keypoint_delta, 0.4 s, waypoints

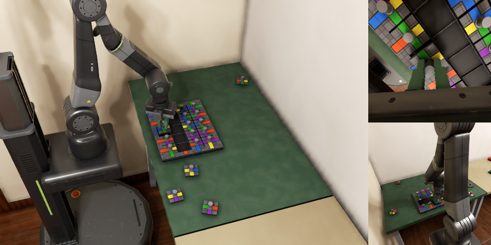R -83 1026 1070, 5 100 9, 96 -2 -28, 14. Base. Camera 1079, 0 69 73, 100 0 0

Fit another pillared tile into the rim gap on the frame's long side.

R500510503504501496495501499 B500500500
